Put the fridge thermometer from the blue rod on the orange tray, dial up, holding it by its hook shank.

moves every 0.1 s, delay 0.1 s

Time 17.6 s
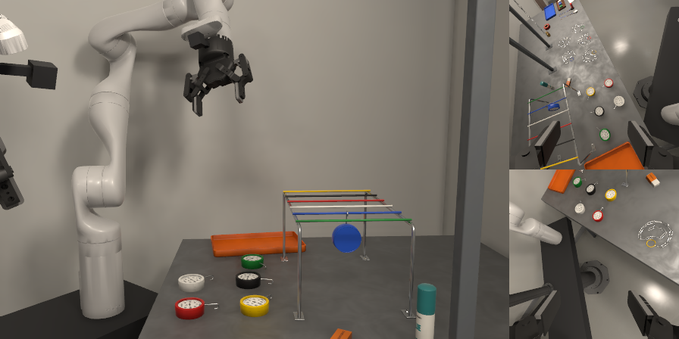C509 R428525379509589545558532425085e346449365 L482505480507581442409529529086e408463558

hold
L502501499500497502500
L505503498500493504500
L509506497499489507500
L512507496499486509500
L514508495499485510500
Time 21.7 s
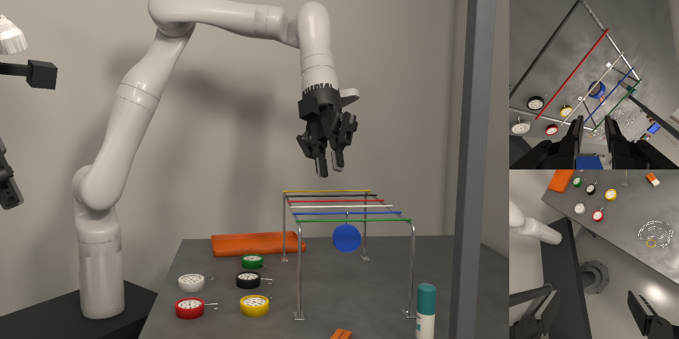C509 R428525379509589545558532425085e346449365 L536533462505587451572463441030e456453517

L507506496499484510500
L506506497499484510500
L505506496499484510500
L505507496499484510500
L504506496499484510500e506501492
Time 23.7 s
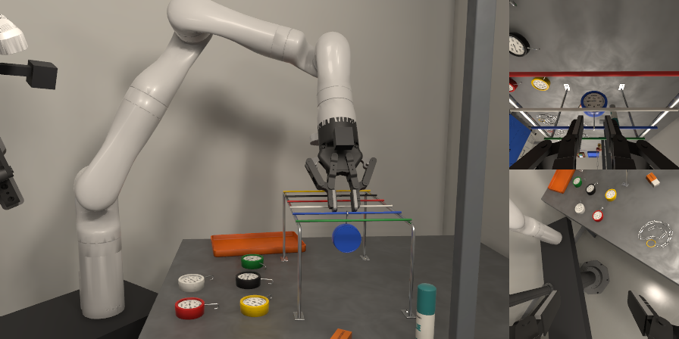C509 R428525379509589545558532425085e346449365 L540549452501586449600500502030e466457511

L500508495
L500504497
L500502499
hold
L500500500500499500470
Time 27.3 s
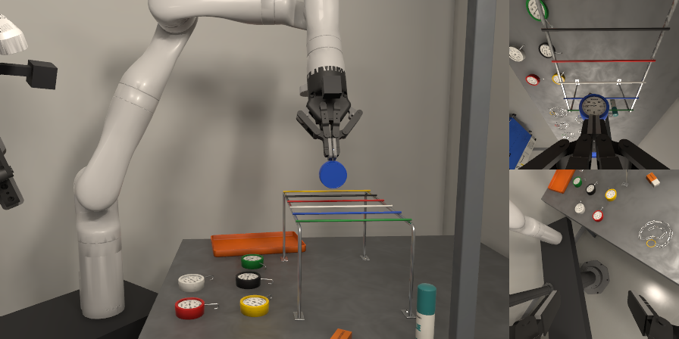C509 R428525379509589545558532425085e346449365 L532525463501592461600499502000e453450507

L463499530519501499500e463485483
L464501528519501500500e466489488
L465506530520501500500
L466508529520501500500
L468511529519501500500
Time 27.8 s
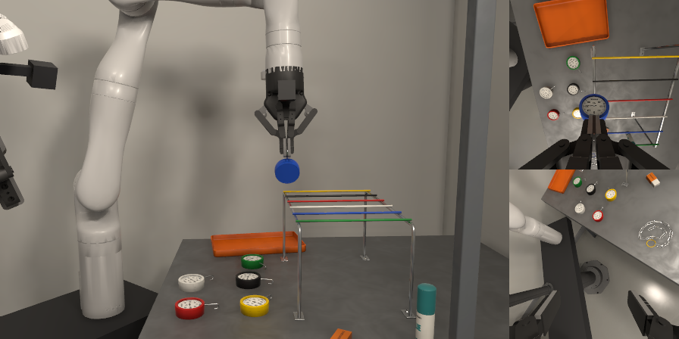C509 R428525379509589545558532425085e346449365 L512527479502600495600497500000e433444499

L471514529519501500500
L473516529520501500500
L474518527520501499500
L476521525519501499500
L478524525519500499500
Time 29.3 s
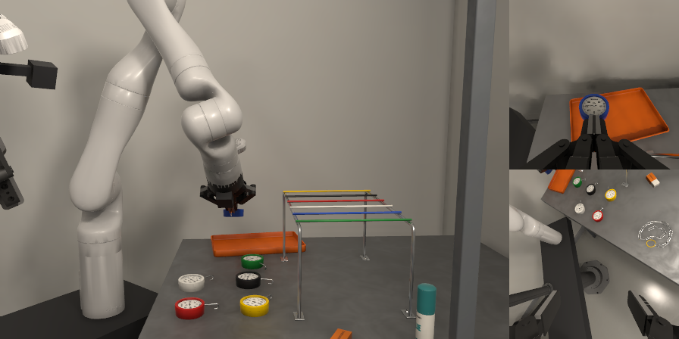C509 R428525379509589545558532425085e346449365 L486566512506562578600497494000e457452488

L499525505512501500500
L500521503511501500500e541530471
L500513502507501500500e524520479
L500505500
hold
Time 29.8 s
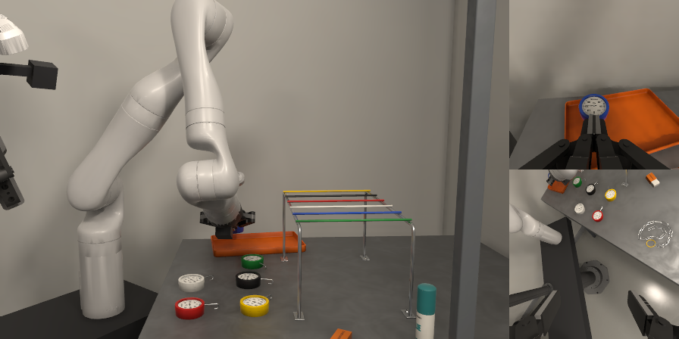C509 R428525379509589545558532425085e346449365 L485575514508549587600498492000e475464477

hold
L500510500500499500500e498503484
L500518500e497506468
L500519499e497508466
L499515499e495506473
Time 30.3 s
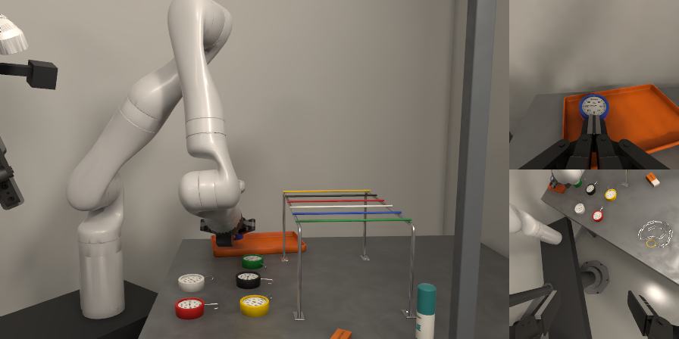C509 R428525379509589545558532425085e346449365 L486580514507549587600498493000e475466470

L500510499e496504482
L500505500e498502491
L500503500
hold
hold
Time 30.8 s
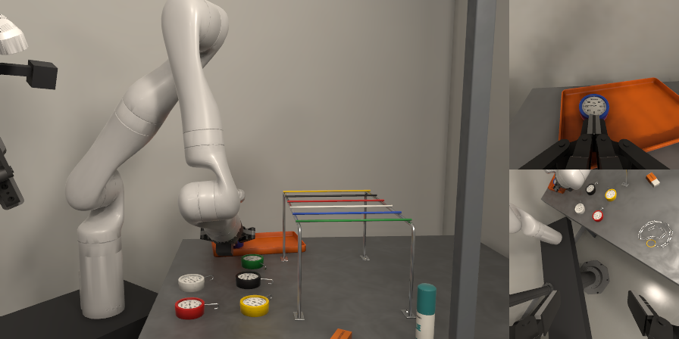C509 R428525379509589545558532425085e346449365 L485584514507549587600498493000e474468461

L500500500500500499519
hold
L500500500500500500500
hold
hold
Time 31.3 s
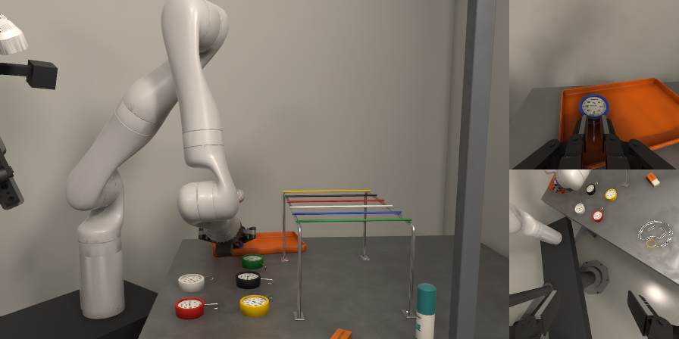C509 R428525379509589545558532425085e346449365 L485584514507549587600498493025e474468461

hold
L500499499
L500496497497500500500
L500491494493500501525e485481523
L498483492489500501500e476471542
L499477489486500501540e466465552
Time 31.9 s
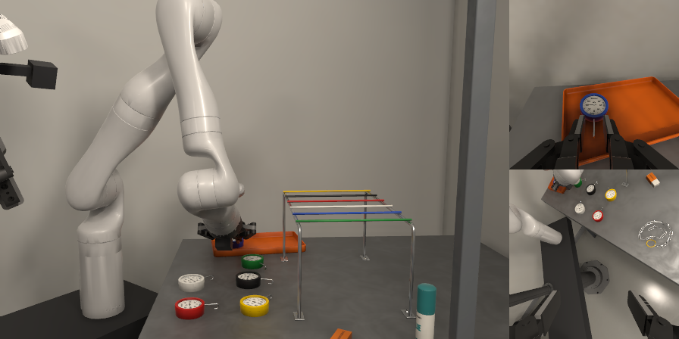C509 R429525379509589545558532425085e346449365 L485580511507557582600498493025e468460471

L499473489484500501540e456466554
L500472488484500501540e451471549
L499470489485500502539e448476539
L500470490486499502500e447481529
L499473492487499501500e451486518
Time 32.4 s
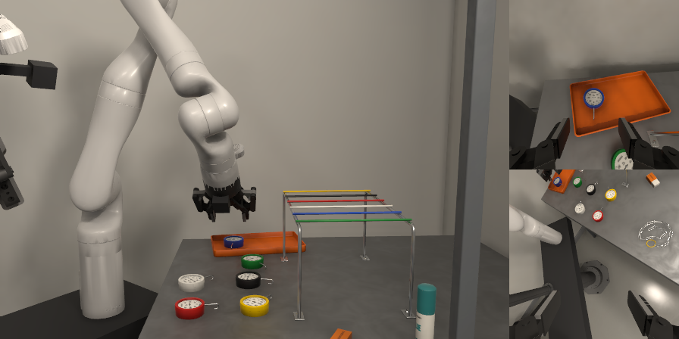C509 R428525379509589545558532425085e346449365 L485564505506578563600498493067e441446494

L500477493489499501500
L500484495493500501500
hold
hold
hold
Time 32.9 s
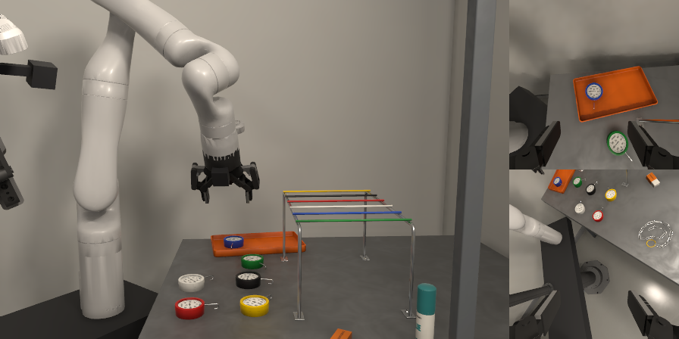C509 R428525379509589545558532425085e346449365 L484557503505584554600499493085e429443495

hold
hold
hold
hold
hold
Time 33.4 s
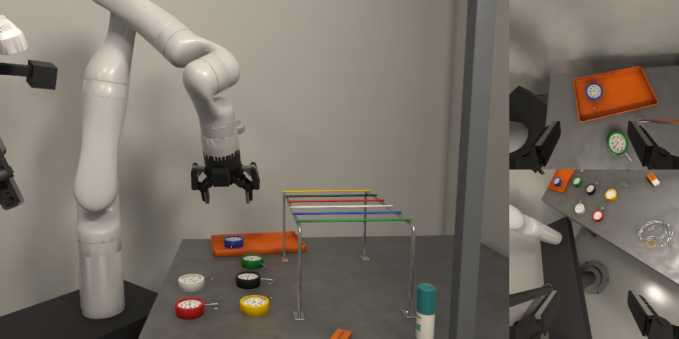C509 R428525379509589545558532425085e346449365 L484557503505584554600499493085e429443495

hold
hold
hold
hold
hold
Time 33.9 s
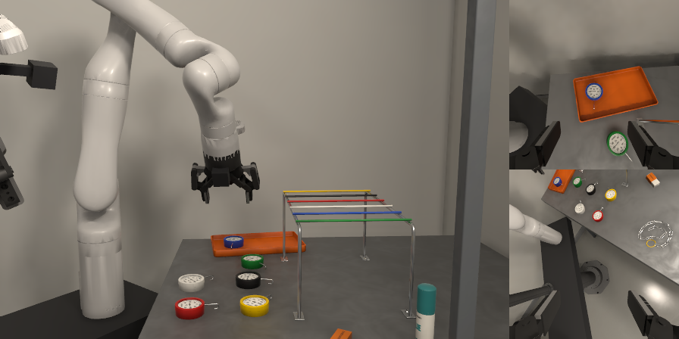C509 R428525379509589545558532425085e346449365 L484557503505584554600499493085e429443495

done
